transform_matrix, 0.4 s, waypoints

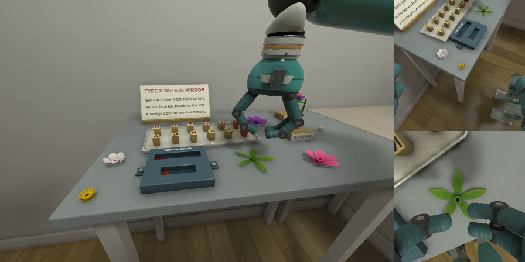R 415 -238 68, 3 1 -100, -59 -81 -2, 15, tips 0 -16 130, 12 16 131, -12 16 131. L 362 234 241, 28 -68 -67, -95 -32 -7, 126, tips 0 75 145, 12 -74 147, -12 -74 147. Base. Head -17 26. Camera 194 -27 209, 86 -26 -44, -29 -96 0
right matrix: 0.810 -0.585 0.026 0.415 -0.586 -0.811 0.008 -0.238 0.017 -0.021 -1.000 0.068; gripper: 0.015; thumb: 0.000 -0.016 0.130; index: 0.012 0.016 0.131; middle: -0.012 0.016 0.131
left matrix: 0.168 -0.946 0.276 0.362 -0.657 -0.316 -0.685 0.234 0.735 -0.067 -0.674 0.241; gripper: 0.126; thumb: 0.000 0.075 0.145; index: 0.012 -0.074 0.147; middle: -0.012 -0.074 0.147
base: 0.000 0.000 0.000
head: -0.298 0.453

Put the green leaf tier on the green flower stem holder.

right matrix: 0.778 -0.628 -0.003 0.420 -0.628 -0.778 0.007 -0.236 -0.007 -0.003 -1.000 0.004; index: 0.012 0.016 0.130; middle: -0.012 0.016 0.130
left matrix: 0.167 -0.946 0.276 0.362 -0.656 -0.316 -0.685 0.234 0.736 -0.067 -0.674 0.241
